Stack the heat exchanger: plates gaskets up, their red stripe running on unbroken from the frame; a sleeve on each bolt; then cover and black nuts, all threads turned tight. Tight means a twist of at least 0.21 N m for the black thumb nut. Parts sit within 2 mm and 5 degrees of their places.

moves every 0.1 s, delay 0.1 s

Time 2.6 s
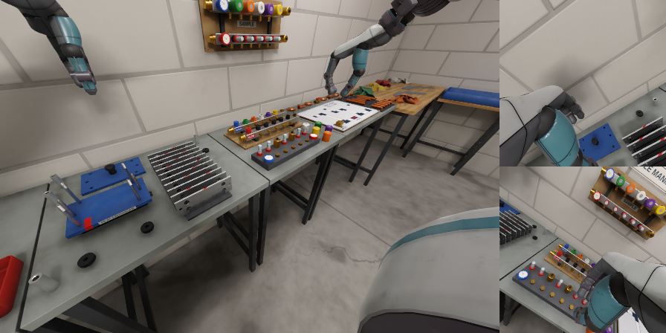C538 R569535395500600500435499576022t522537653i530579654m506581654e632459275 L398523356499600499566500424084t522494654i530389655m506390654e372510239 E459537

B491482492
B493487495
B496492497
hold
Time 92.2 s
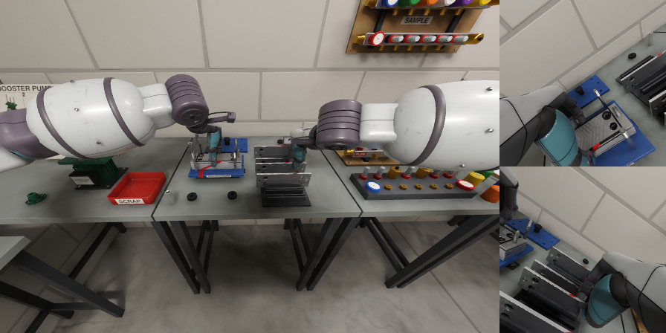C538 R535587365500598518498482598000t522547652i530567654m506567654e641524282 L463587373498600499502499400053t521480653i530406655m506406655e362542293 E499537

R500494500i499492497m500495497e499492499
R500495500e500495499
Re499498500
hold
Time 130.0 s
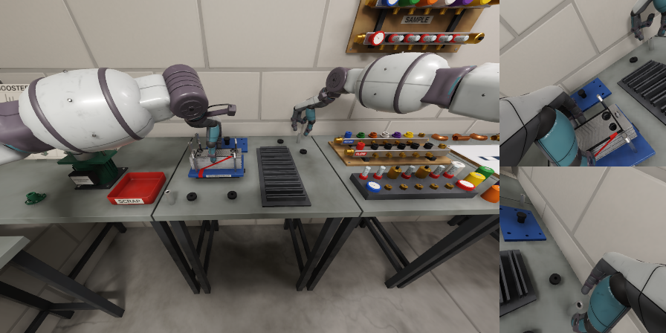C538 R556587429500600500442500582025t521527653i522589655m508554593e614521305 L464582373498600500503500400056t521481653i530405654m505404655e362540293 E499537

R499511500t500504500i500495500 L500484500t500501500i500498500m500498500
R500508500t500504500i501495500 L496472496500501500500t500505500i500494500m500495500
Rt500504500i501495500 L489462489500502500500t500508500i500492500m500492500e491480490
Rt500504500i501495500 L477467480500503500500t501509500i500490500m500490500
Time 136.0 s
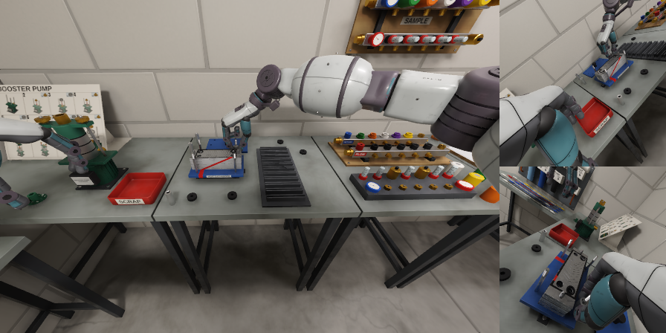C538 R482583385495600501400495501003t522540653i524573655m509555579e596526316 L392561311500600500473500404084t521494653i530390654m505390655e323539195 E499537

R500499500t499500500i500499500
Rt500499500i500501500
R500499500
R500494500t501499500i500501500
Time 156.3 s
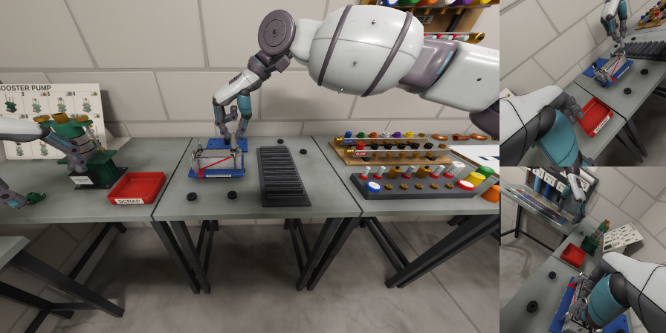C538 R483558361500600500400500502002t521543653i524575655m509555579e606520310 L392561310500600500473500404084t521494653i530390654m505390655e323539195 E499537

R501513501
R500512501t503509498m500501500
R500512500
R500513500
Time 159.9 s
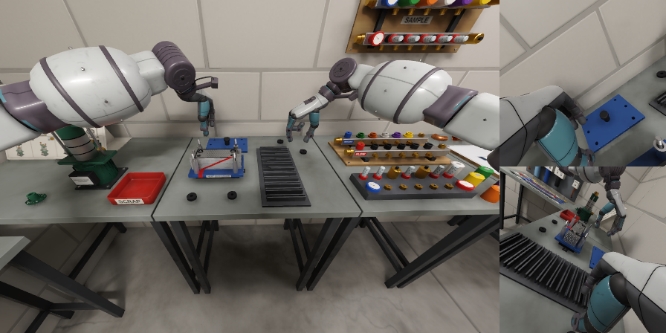C538 R547582400498600500400498505025t521527653i522589655m509554593e621538303 L455573402500600504497504400050t521477653i529407655m506407654e366537296 E499537

R522522514501501498500 L524529537502497500500
R509520506 L522527534502498500500
R501511501 L517521526502498500500
L511515518
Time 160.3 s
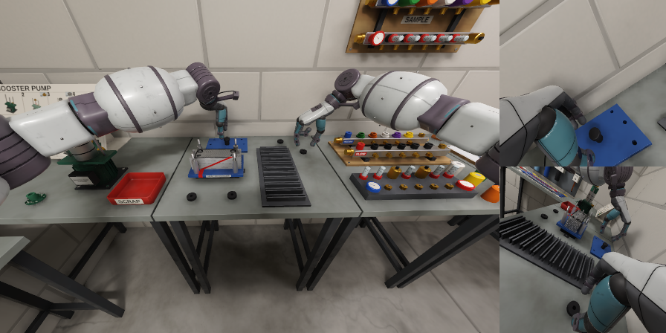C538 R556591405500600500400500505025t521527653i522589655m509554593e619542304 L466586418500600505502505400050t521477653i529407655m506407654e384543308 E499537

R499499499500500500500 L504507509
hold
L499500500
L500500500
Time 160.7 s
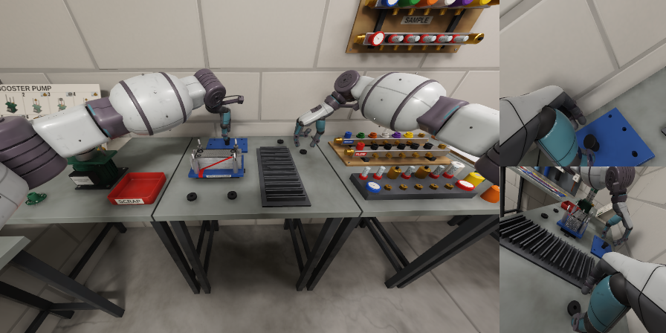C538 R556591405500600500400500505025t521527653i522589655m509554593e619542304 L467588421500600506502506400050t521477653i529407655m506407654e386544310 E499537

hold
Rt500496501i501506501m499500505
Rt500483502i500519502m499502523
Rt500470501i507531501m498527550
Rt500467498i508530498m500566553
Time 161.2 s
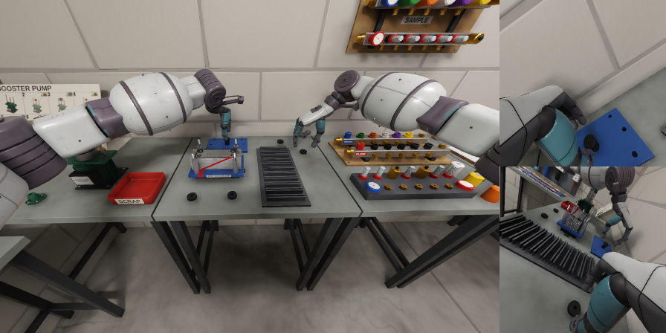C538 R555591405500600500400500505043t521516655i522604657m508554610e619542304 L467588421500600506502506400050t521477653i529407655m506407654e386544310 E499537

Rt500476496i507519496m502563533
Ri506509498m502541509
Rm501520500
hold
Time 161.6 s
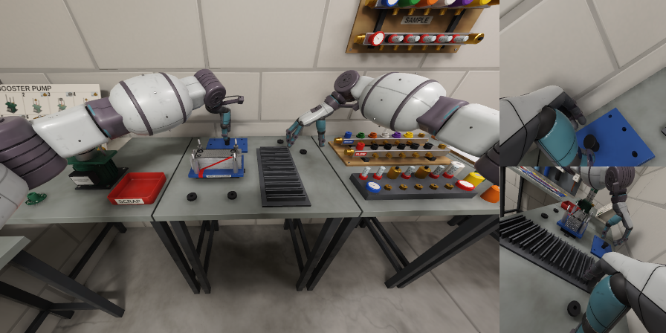C538 R555591405500600500400500505118t521487652i532628654m509621655e619542304 L467588421500600506502506400050t521477653i529407655m506407654e386544310 E499537

Rt500504501i501499500m501500500
Rt500508502i500494501m500492500 L500504500t500497500i500504500m500504500
Rt500511501i500491501m500489500 L500510500500499500500t500496500i500505500m500505500
Rt500511500i500490500m500489500 L501516500t500496500i500505500m500505500e500504500
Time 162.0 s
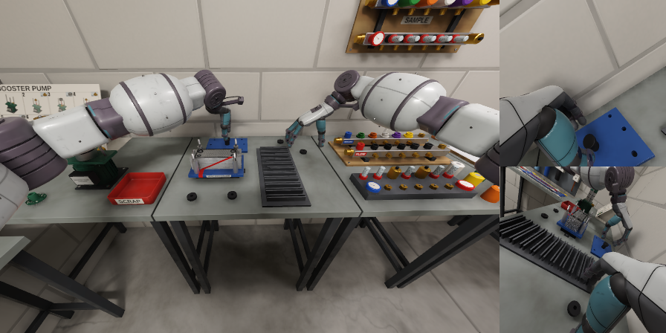C538 R555591405500600500400500505107t521494654i533623655m509620654e619542304 L467590421500600506503506400045t521475653i529410655m506410654e386545310 E499537

Rt500511500i500490500m500489500 L501518500t500496500i500505500m500505500
Rt500510500i500490500m500489500 L501517500t500496500i500505500m500505500
Rt500510500i500490500m500489500 L501516499t500496500i500505500m500505500
Rt500511500i500490500m500489500 L500511499t500496500i500505500m500505500
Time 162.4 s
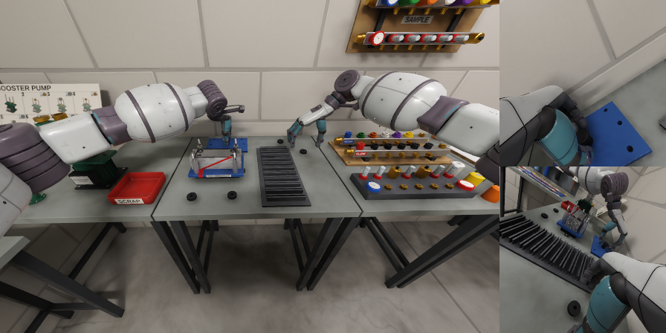C538 R555591405500600500400500505083t521506653i533611655m509608654e619542304 L468596421500600506503506400035t522471653i529415655m506415654e386547310 E499537

Rt500511500i500490500m500489500 L500505500t500496500i500505500m500505500
Rt500510500i500489500m500490500 Lt500496500i500505500m500505500
Rt500509500i500489500m500495500 Lt500495500i500505500m500505500
Rt500502500i500495500m500496500 Lt500495500i500505500m500505500
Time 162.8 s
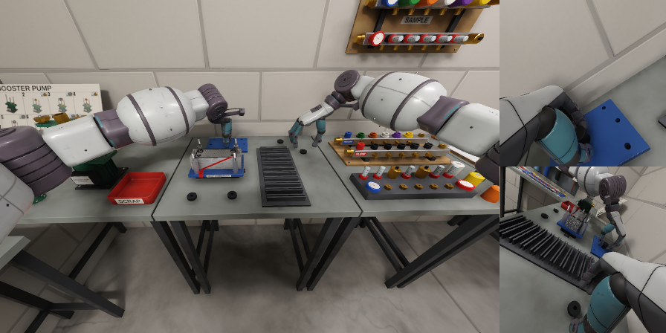C538 R555591405500600500400500505054t521520653i533596655m509594654e619542304 L468598421500600506503506400024t522467653i529422655m506422654e386549310 E499537

Rt500502500i500497500m500498500 Lt500495500i500502500m500505500
Rt500499500m500499500 Lt500495500i501500500m500505500
Rt500506499i500495499m500497499 Lt500495500m500505500
Rt500501500i500499500m501500500 Lt500494500m499500500
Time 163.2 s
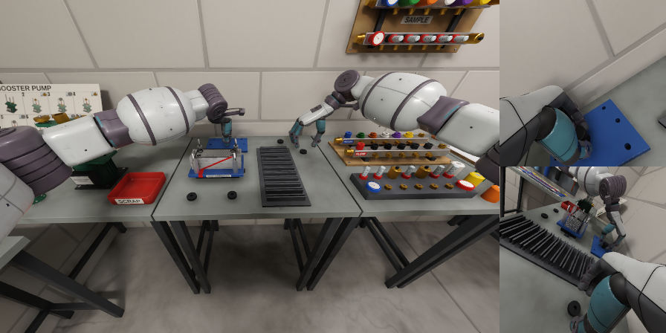C538 R555591405500600500400500505051t521521653i533593655m509592654e619542304 L468598421500600506503506400017t522462654i530423655m506427655e386549310 E499537

Rt500502500i500499500m500499500 Lt500494499i500505499m500502499
Ri500502500m500501500 Lt501484495i499512496m500506497
Ri500501500m500501500 Lt502475491i499518494m501510496
L500496500t503473489i499518493m501510495
L499487499t503473490i499518494m501510496
L499475496e497486499
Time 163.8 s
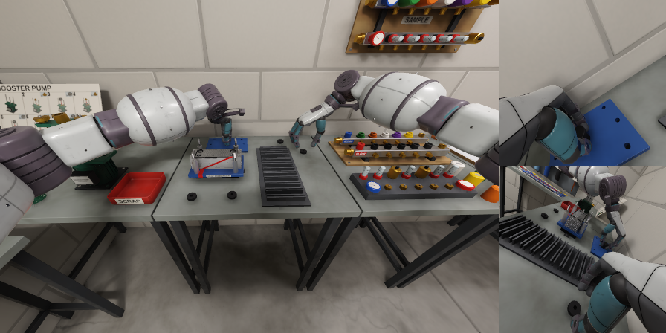C538 R555591405500600500400500505048t521524653i533592655m509592654e619542304 L468597420500600506503506400011t522459653i530425654m506429654e386548309 E499537

L500464491e495481498
L500458485t502473490e492481496
L499460481e491483495
L498464480e490483494
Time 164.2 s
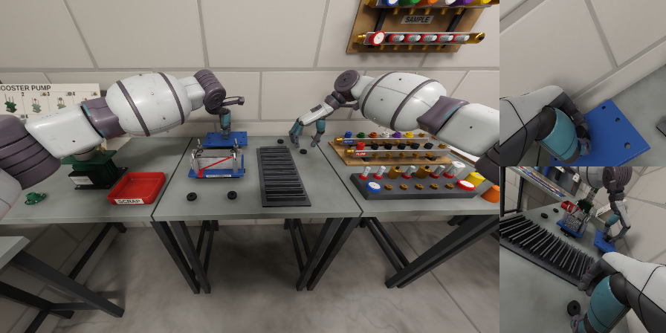C538 R555591405500600500400500505048t521524653i533592655m509592654e619542304 L467583416500600507503507400011t522459653i530425655m506429655e382541308 E499537

R500500500 L498466479e489484493
L498468476e488485492
L499469473e489485492
L498474469e488487491
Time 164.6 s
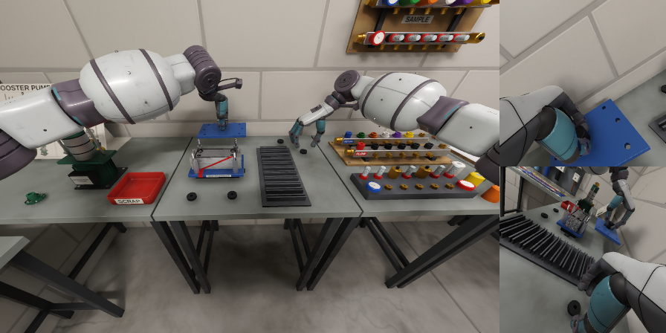C538 R556591405500600500400500505048t521524653i533592655m509592654e619542304 L467571408500600507503507400011t522459653i530425655m506429655e378536305 E499537

L498480466e485491489
L497488464e485495489
L497493463e484497488
L497496467e486498489
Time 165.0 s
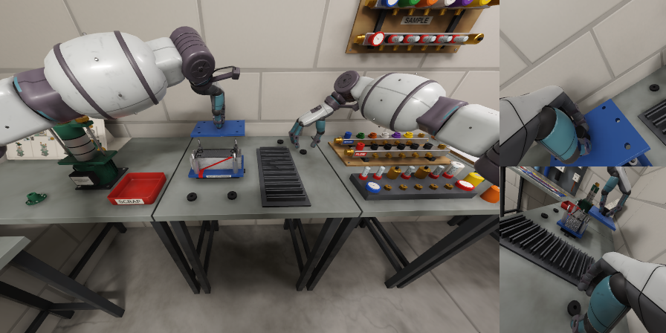C538 R556591405500600500400500505048t521524653i533592655m509592654e619542304 L466564392500600507503507400011t522459653i530425655m506429655e370533299 E499537

L498499474e490500492
L499500484e494499495
hold
hold
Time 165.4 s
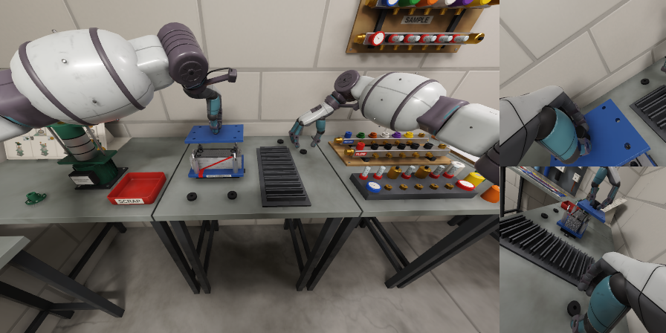C538 R556591405500600500400500505048t521524653i533592655m509592654e619542304 L465564382500600507503507400011t522459653i530426655m506429655e367533296 E499537

L501498500499500501500
hold
hold
hold
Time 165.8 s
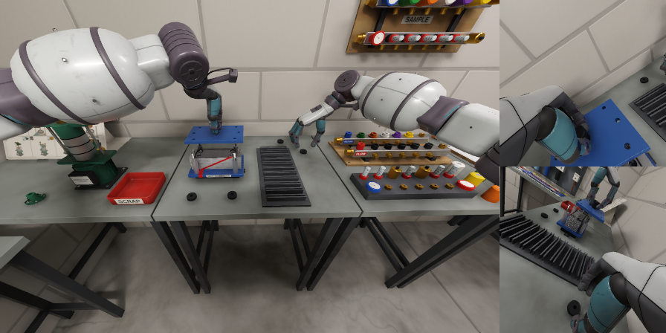C538 R556591405500600500400500505048t521524653i533592655m509592654e619542304 L465564382499600506503506400011t522459653i530426655m506429655e367532296 E499537

L500499493
L500501486501500500500
L499502481
L499502480
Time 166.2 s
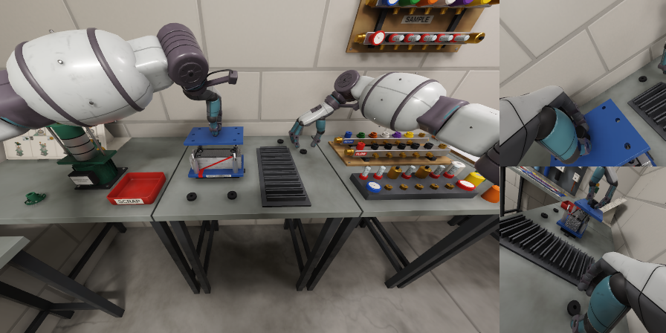C538 R556591405500600500400500505048t521524653i533592655m509592654e619542304 L465565379499600506503506400011t522459653i530426655m506429655e366533295 E499537

L500503483
L500505488500500501500e495500496
L500506494e496500497
L500506498500500500500e499502499
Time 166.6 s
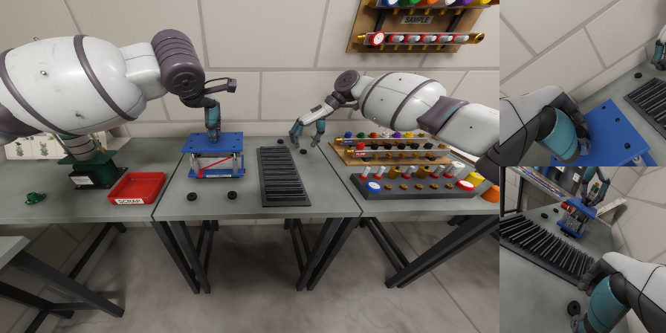C538 R556591405500600500400500505048t521524653i533592655m509592654e619542304 L465567372499600507503507400011t522459653i530426655m506429655e363534293 E499537

L500505500e500503500
L500507500e498503499
L500508499
L500509499
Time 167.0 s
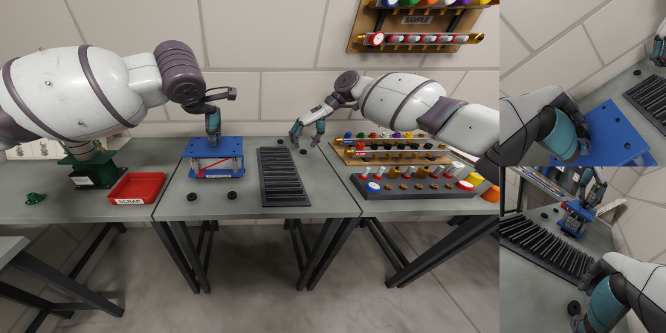C538 R556591405500600500400500505048t521524653i533592655m509592654e619542304 L465571372499600507503507400011t522459653i530426655m506429655e362535293 E499537

L500509499
L500508500
L500505500
hold
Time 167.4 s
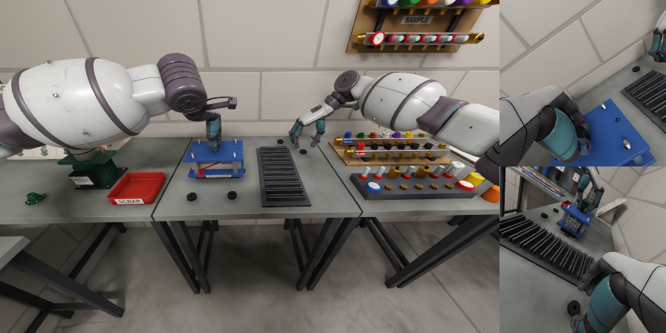C538 R556591405500600500400500505048t521524653i533592655m509592654e619542304 L465576372499600507503507400011t522459653i530426655m506429655e362538293 E499537

L500498499
hold
L500500499t501480493i500514495m500508496
R500505500 Lt500493498i500505499m500503499
R500509500 L500499500t500501500i499500500m500499500
R500507500 Li499499500
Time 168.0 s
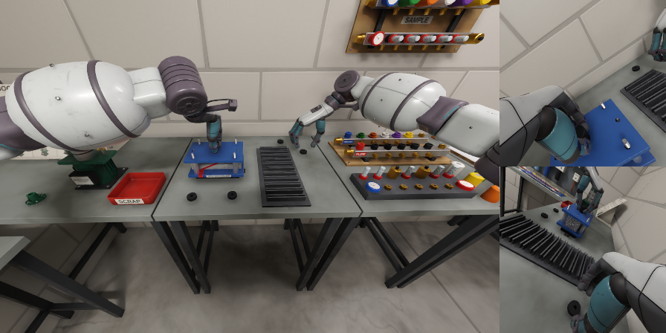C538 R556592405500600500400500505048t521524653i533592655m509592654e619542304 L465576372499600507503507400012t522459653i531425655m505429655e362538293 E499537

Lm500499500
Lt500500499i500499500m500499500
L500498500t500502500i500497500m500497500
L500491500t500506499i500493499m501491499
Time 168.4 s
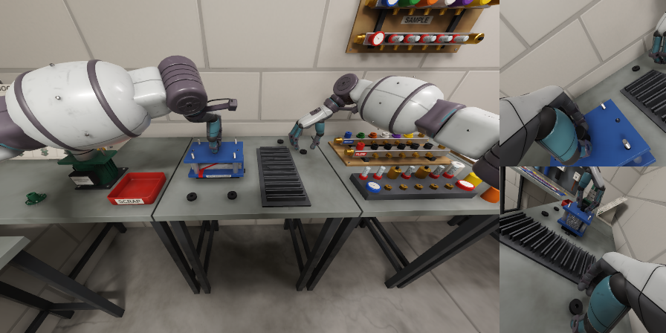C538 R556594405500600500400500505048t521524653i533592655m509592654e619543304 L465576372499600507503507400017t522462653i530423655m505427655e362538293 E499537

L500482499t500510500i500490499m501487499
L497470496t500513500i500487499m501486499e499484498
L493463492500501500500t500512500i500489500m500488500e494479493
L481472480500503500500t500510500i500491500m500490500
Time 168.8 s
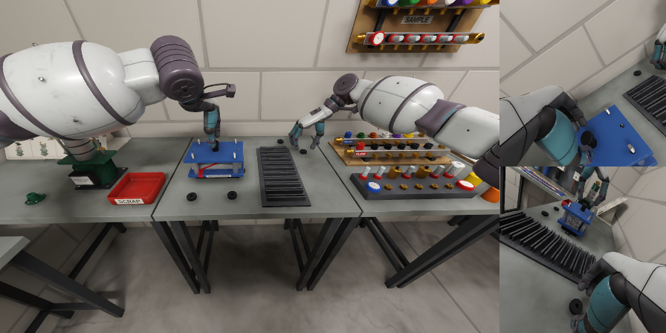C538 R555594405500600500400500505048t521524653i533592655m509592654e619543304 L463564371499600507503507400047t521476653i530408654m506410654e361532291 E499537

L469487469499505500500t500508500i500493500m499492500
L462498464498505500500t500504500i500496500
L462500462498505500500
L464502462498506500500e466502453
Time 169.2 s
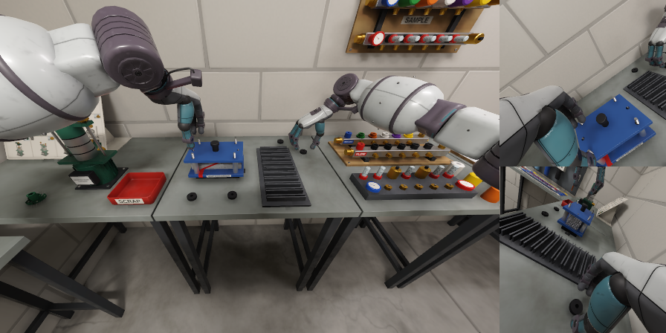C538 R556594405500600500400500505048t521524653i533592655m509592654e619543304 L451561358499600506496506400060t521482653i530402654m505402654e351532281 E499537

L464501462498506500500
L463501462498505500500
L462501462498505500500
L462501463498505500500
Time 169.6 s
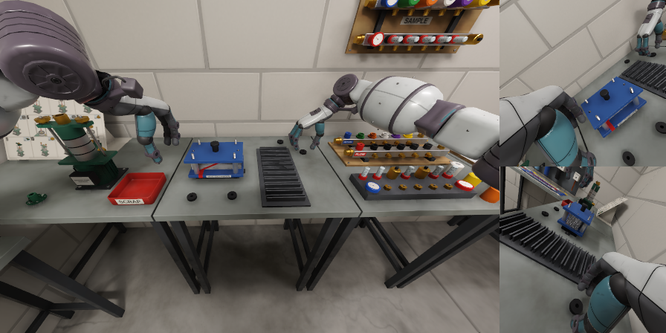C538 R556594405500600500400500505048t521524653i533592655m509592654e619544304 L434561340500600505487505401060t521482653i530402654m505402654e333535253 E499537

L463501463497505500500
L464501462497506500500
L464501462498506500500
L465500465498505500500
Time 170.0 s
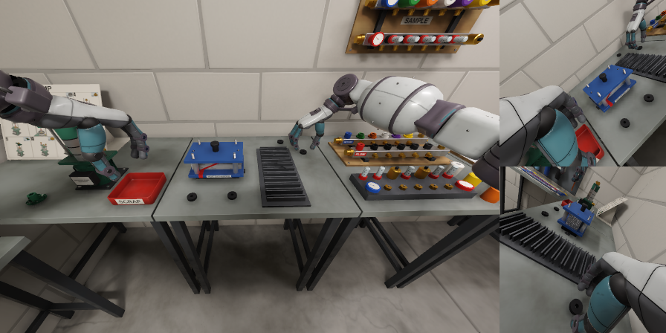C538 R556594405500600500400500505048t521524653i533592655m509592654e619544304 L420561325500600503479503402060t521482653i530402654m505402654e327537234 E499537

L467500468498504500500
L474501475498503500500
L483501483498503500500
L492500492
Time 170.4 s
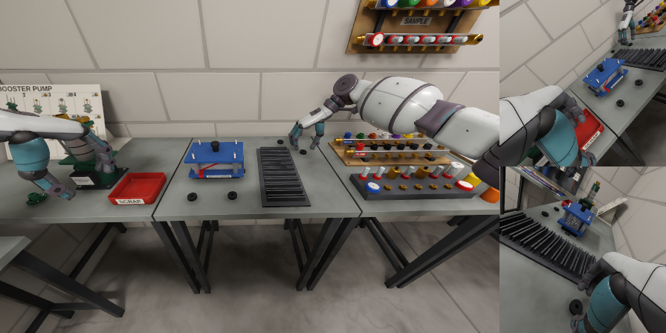C538 R556594406500600500400500505048t521524653i533592655m509592654e619544304 L408561313500600501474501404060t521482653i530402654m505402654e323538209 E499537

hold
hold
L500501500
R500501500t500502500i500498500m500499500
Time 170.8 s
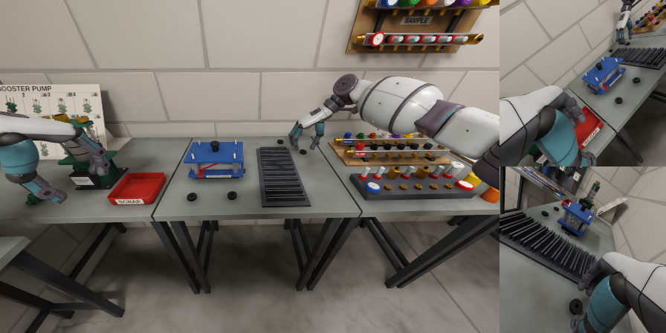C538 R556594405500600500400500505048t521524653i533592655m509592654e619544304 L406561311500600500473500404060t521482653i530402654m505402654e323538205 E499537

R500505499t500505500i500495500m500496500
R500510499
R500513499t500504500i500495500m500496500
R500512500t500504500i500495500m500496500
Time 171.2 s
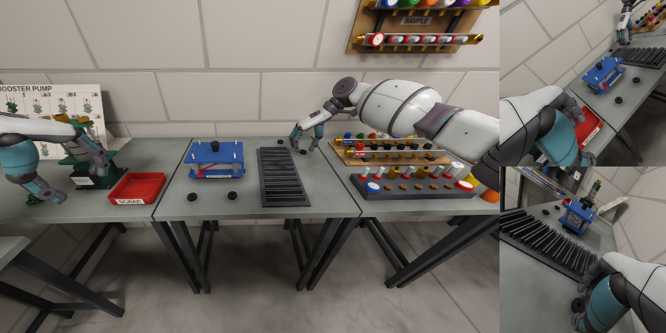C538 R555598405500600500400500505039t522529653i533587655m509588654e619545304 L406562311500600500473500404060t521482653i530402654m505402654e323538205 E499537

R500507500t500504500i500495500m500496500
Rt500504500i500495500m500496500
Rt500504500i500495500m500496500
Rt500504500i500495500m500496500
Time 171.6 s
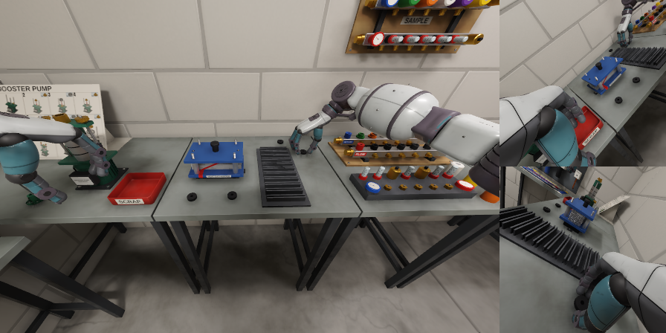C538 R555599405500600500400500505030t522532653i533581655m509584654e619546304 L406562311500600500473500404060t521482653i530402654m505402654e323538205 E499537

Rt500504500i500495500m500496500
Rt499500500i500499500m500496500
Rt500499500m500496501
Rm500495500
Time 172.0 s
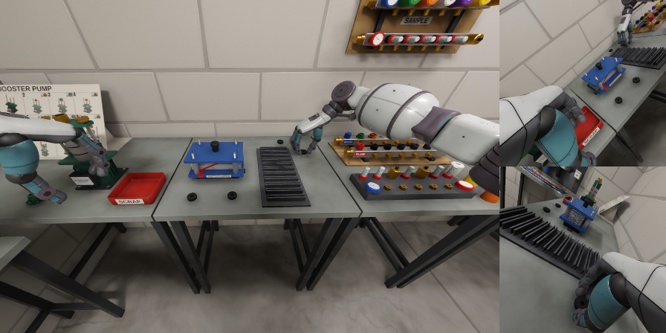C538 R555599405500600500400500505025t521533654i534578655m509578655e619546304 L406562311500600500473500404060t521482653i530402654m505402654e323538205 E499537

Rt501506499i500497499m500500499
R500499500t501511498i500495499m500499499
R498492499t500508498i500497499m500500499
R494484498500499500500t500507498i499496499m500498499
